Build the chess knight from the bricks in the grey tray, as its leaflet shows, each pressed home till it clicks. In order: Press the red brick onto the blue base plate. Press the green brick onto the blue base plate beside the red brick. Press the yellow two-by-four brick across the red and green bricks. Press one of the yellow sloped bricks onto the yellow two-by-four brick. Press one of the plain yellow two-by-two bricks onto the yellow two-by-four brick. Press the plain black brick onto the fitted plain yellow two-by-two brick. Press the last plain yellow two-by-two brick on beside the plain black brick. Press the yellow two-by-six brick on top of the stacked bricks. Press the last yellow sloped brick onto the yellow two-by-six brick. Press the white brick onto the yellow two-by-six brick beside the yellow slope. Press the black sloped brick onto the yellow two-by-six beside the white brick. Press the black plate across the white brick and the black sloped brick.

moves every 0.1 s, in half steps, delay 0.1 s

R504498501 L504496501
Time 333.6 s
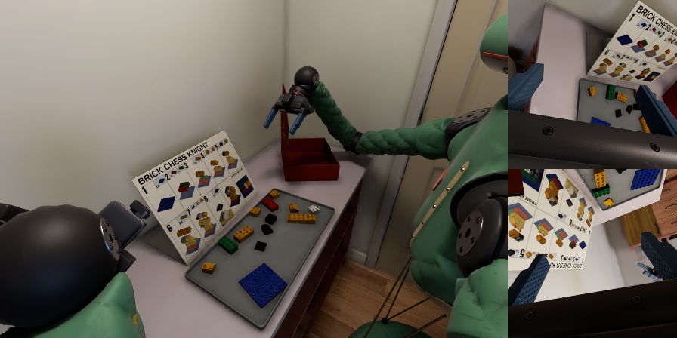C530 R518580452448566445569493428110e623631530 L442574320467564569561458568110e519625211

R504496501 L504494501
R502490501e495494497 L504488501e498488501
R502480499e495486497 L502480499e498480501
R504472499e495478497 L502472499e498472501
R504466501e495472497 L504466501e498464499
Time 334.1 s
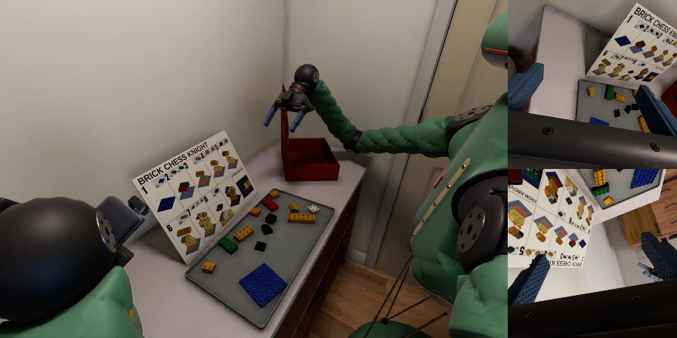C530 R518576452449566445569493428110e623627530 L442571320467564570561458567110e518622211

R502460501e495466497 L504458501e498456499
R502454501e493460498 L504452501e498452499
R504446501e491454498 L504446501e495444497
R504446501e491456498 L504446501e495444497
R502450499e493458498 L502450499e496450499
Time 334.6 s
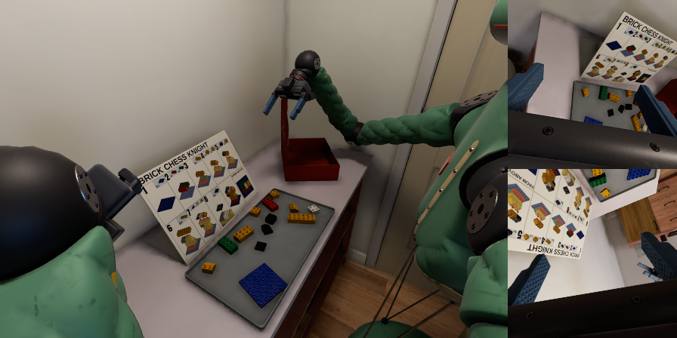C530 R519564452449566445569493428110e623616530 L442558320467564569561458567110e518609211

R502454499e495458497 L502452499e496452501
R502456501e497460497 L504454501e498452501
R504454501e497460497 L504452501e498450499
R504454501e495460497 L504454501e498452499
R504454501e493460498 L504454501e496452499
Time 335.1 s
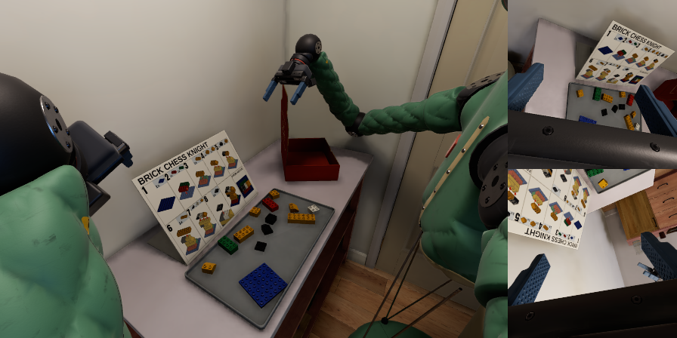C530 R518552452449566445569493428110e623604530 L442546320467564569561458568110e518597211

R502456501e495462497 L504456501e496454499
R502458501e497464497 L502458499e498454501
R504456501e497462497 L502456499e498452501
R504452501e495458497 L504450501e496450499
R504454501e495460497 L506452500e496452499
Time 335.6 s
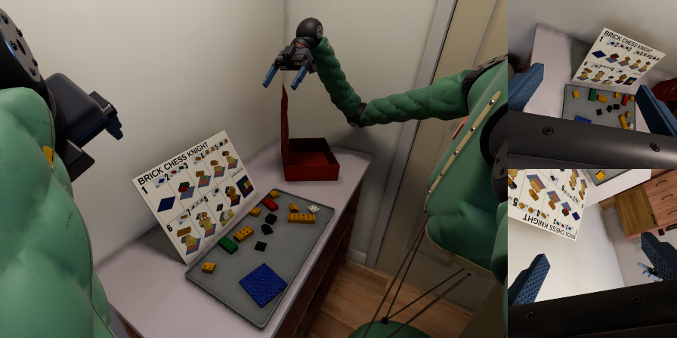C530 R518540452449566445569493428110e623592530 L442535320467564569561458567110e518586211

R504458501e495464497 L504456501e498454499
R504460499e495464497 L502458501e498454499
R502460499e495464497 L504458501e498454499
R502456501e493462498 L504456501e498454499
R504456501e495462497 L504456501e496454499
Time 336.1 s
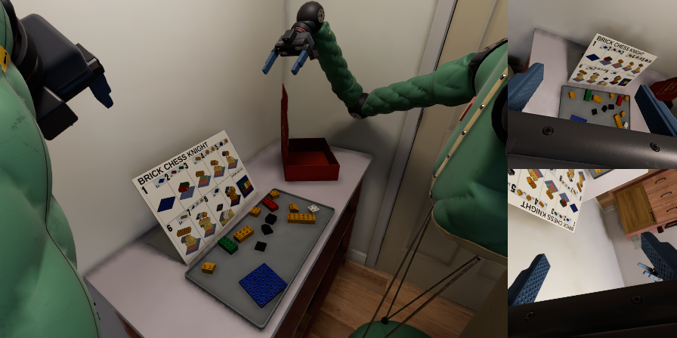C530 R518530452449566445569493428110e623581530 L442524320467564569561458567110e518575211

R504458501e495464497 L504458501e498456501
R504458501e495464495 L504456501e498454501
R504454501e495460495 L504452501e496450499
R504454501e495458497 L504452501e498450499
R504454501e495458497 L504452499e498450499
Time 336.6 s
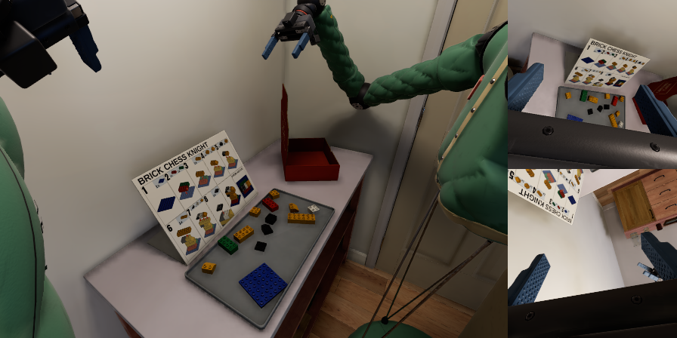C530 R518518452449566445569493428110e623570530 L442513320467564569561458568110e518564211

R504456501e495460497 L504454499e498452499
R502452501e493460498 L504454501e496450499
R502454501e493460496 L504454501e496450499
R504456501e495460495 L504454501e496450499
R504456501e495462497 L504456501e498452499
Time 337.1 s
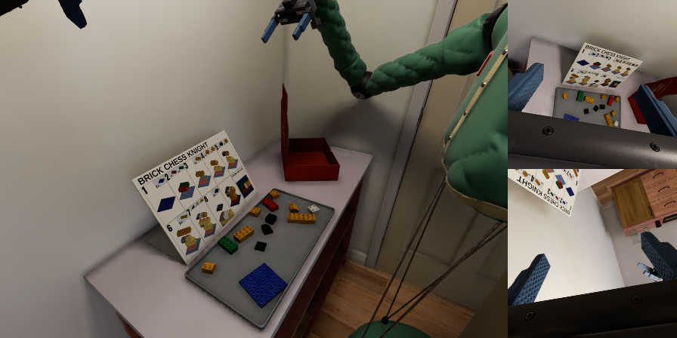C530 R518507452449566445569493428110e623558530 L442501320467564569561458568110e518552211

R504460501e495464497 L504460501e498456501
R504468501e499470496 L504466501e501462502
R504476501e498476494 L504474501e500468500
R504484501e495488495 L504484501e498478501
Re493498496 L504492501
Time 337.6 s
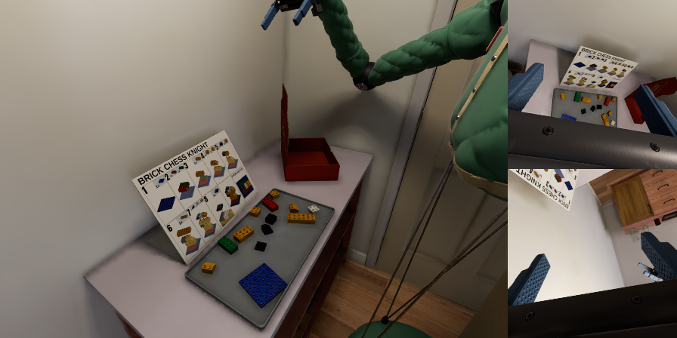C530 R518500452449566445569493428110e624551530 L442494320467564569561458568110e519545211

hold
hold
hold
hold
R494514487507492504500
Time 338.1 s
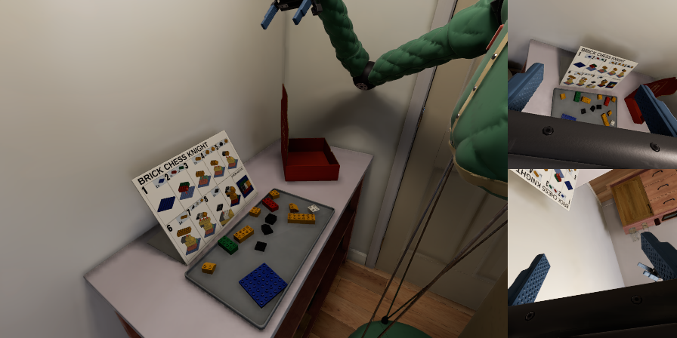C530 R518500452449566445569493428110e624551529 L442494320467564569561458568110e519545211

R484536473519482509500
R472560460528474513500
R468572453533468516500
R471578448533464516500
R475578447533462516500
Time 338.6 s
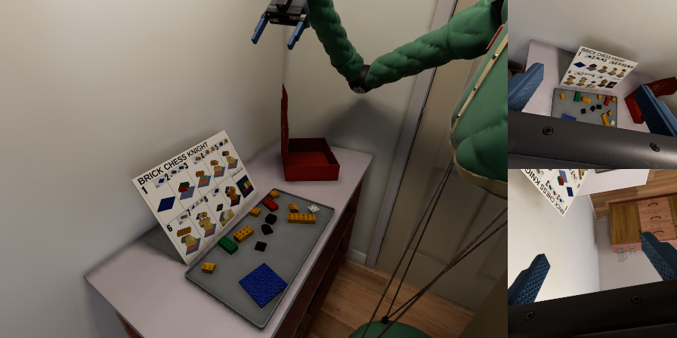C530 R510516441454573450584518448110e616554525 L441494320467564569561458568110e519545211

R482578449533462516500 L507494502
R487578452533462516500
R489576453533462516500
R491576453533460514500
R493576454533460514500
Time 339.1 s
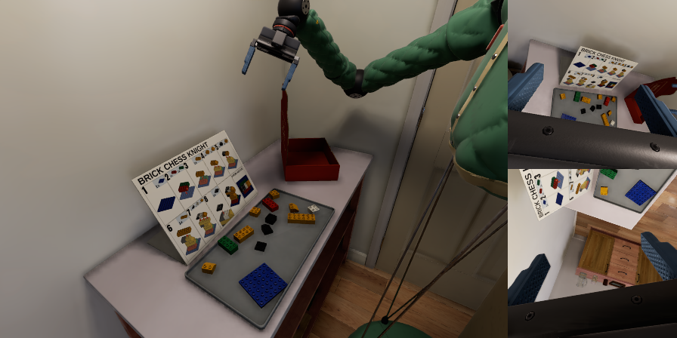C530 R505538427460582459591540491110e610557520 L442494320467564569561458568110e519545211

R496578455533460514500e473514478
R503574458530458512500e476514480
R507574457530456510500
R508574460530458510500
R511572464528458511500
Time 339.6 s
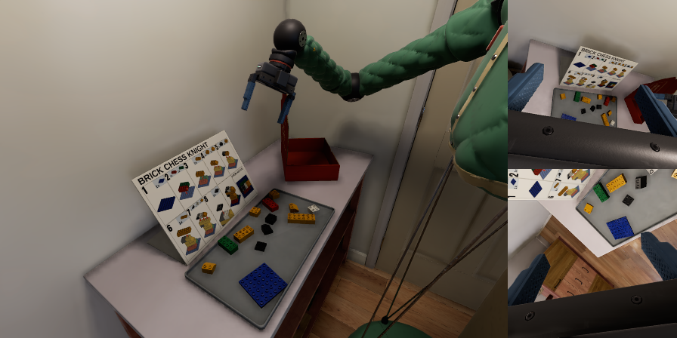C530 R505560415465588469581546538110e605560517 L442494320467564569561458568110e519545211

R515574463528456511500
R516570467527456509500
R518570468527454509500
R521570469527454507500
R525570470527454507500
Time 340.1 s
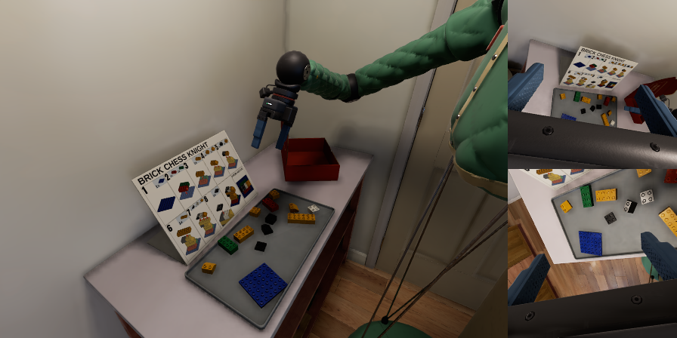C530 R508580406468592478552536578110e601560515 L442494320467564569561458568110e519545211

R526566474527456507500
R528568475527454507500e482502488
R527564478527454507500e482502488
R530566479526454505500
R530560481524456504500
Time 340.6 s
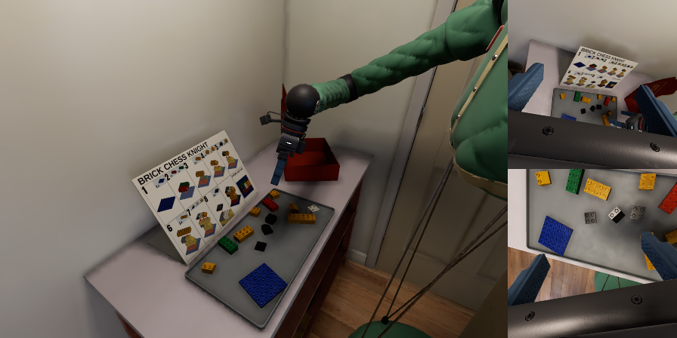C530 R515599399469594489512516598110e597559513 L442494320467564569561458568110e519545211

R531554485522458504500
R528544490518464503500
R523532492513474503500
R515518496509484502500
R510508497
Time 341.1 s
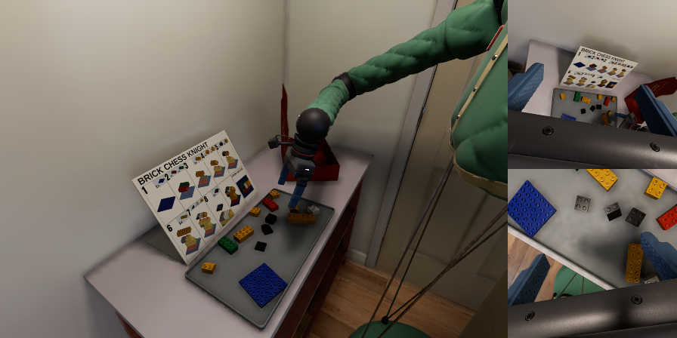C530 R521610397469595494482500598110e595558512 L442494320467564569561458568110e519545211

hold
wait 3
R504496501
R506494500
hold
hold
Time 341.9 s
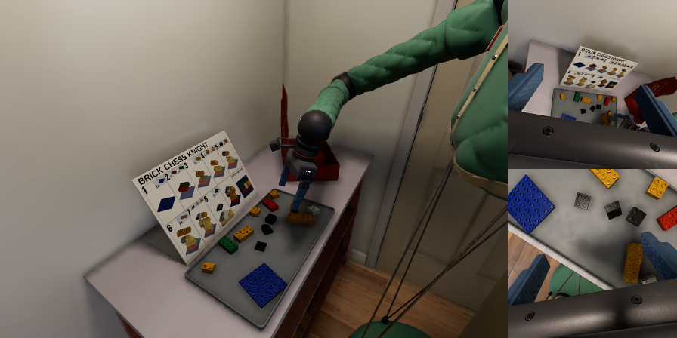C530 R521610396469595494482500598110e595558512 L442494320467564569561458568110e519545211

R502498501
hold
R502496506500500500460
R498494523500504500460
R495494547500514500460
R489508572500536500466
R486526583499556498500e539526506
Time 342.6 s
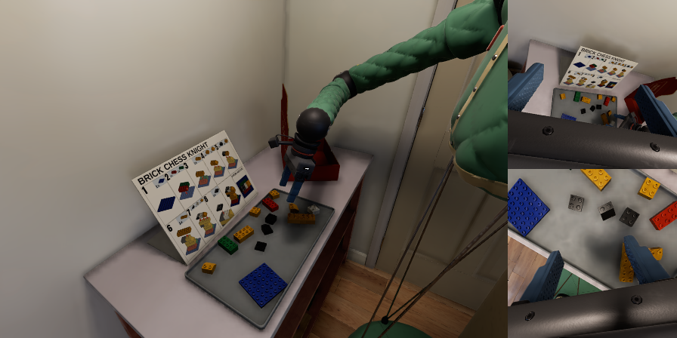C530 R520610403469595497489500599055e600557516 L442494320467564570561458567110e519545211

R486538585499568498500e538540496
R489542578502570499500
R490548569502570499500
R491554565500570500500
R491560558500568500500
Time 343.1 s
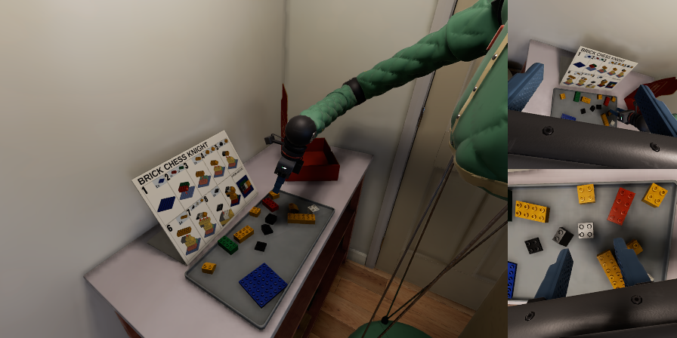C530 R516621424475596515550500587050e609567514 L442494320467564569561458568110e519545211

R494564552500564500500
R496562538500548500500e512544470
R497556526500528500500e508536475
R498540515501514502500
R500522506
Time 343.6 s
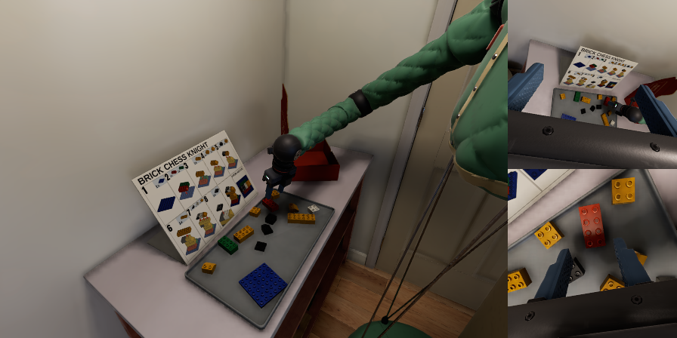C530 R514638435484596524582500558050e614577509 L442494320467564569561458568110e519545211

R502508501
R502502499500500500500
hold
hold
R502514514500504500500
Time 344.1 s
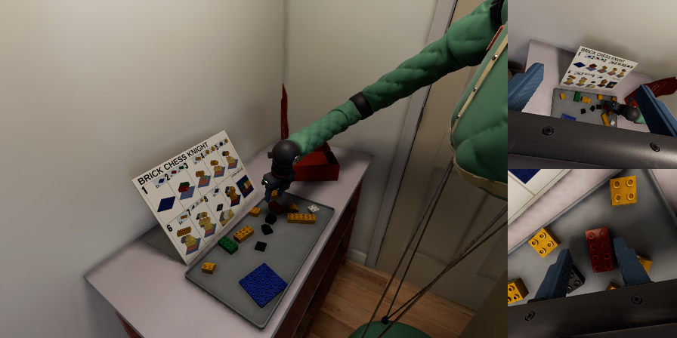C530 R513640435484596524583500556050e614577508 L442494320467564569561458567110e519545211

R501534527500508500500
R499542527
R495536520
R494526514
R496514507500500500460
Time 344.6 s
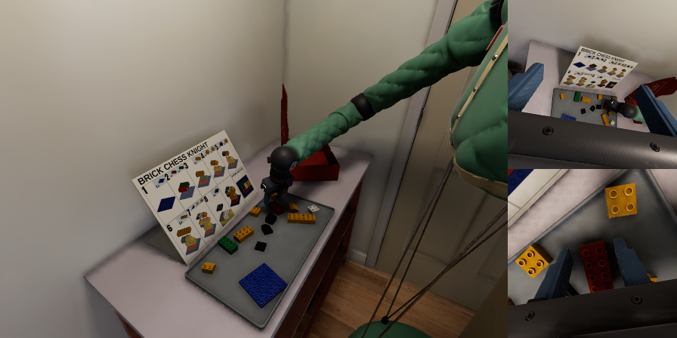C530 R512649440485596525585500553050e616579508 L442494320467564569561458568110e519545211

R501506502500500500460
R502502501501500502460
R502498501501500502467
hold
hold
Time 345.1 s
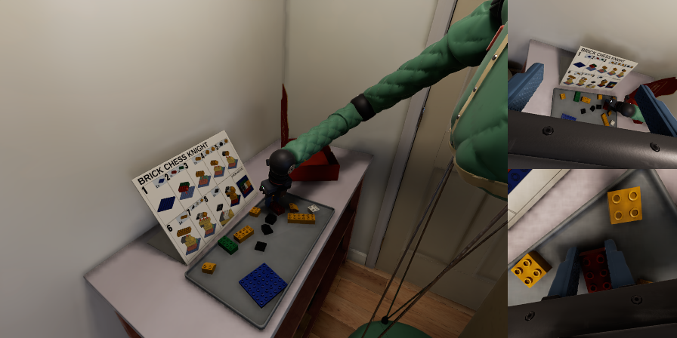C530 R512651441485596525585500553030e616579508 L442494320467564569561458568110e519545211

hold
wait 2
R502476491
R499454475500498500500
R495446439500486500500e461498480
R493452407500472500500e445502468
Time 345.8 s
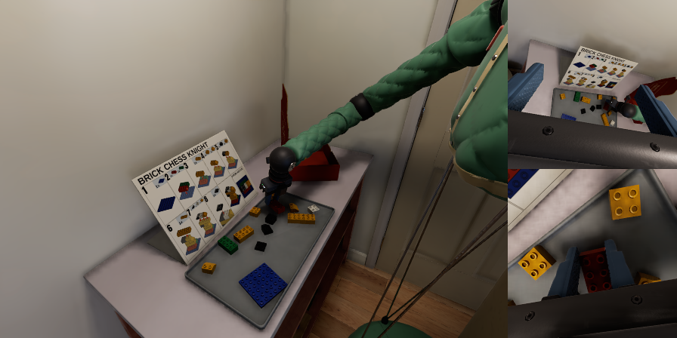C530 R511645437484596524584500555030e612578507 L442494320467564569561458568110e519545211

R491464393500454500500e438494470
R490476391500438500500e435486475
R490484397500430500500e438480478
R492488398498428499500e439480475
R493488400498428499500
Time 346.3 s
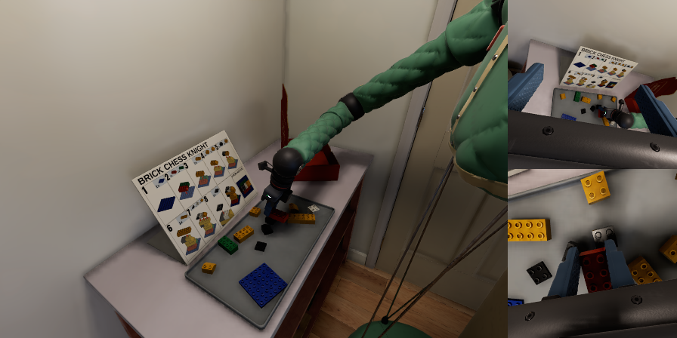C530 R508638409474596514546499589030e597574501 L442494320467564569561458567110e519544211

R494492398498428501500
R493496400500430500500
R494498396500428500500e432478459
R494500398498430501500e434480456
R496504397498430499500e432478450
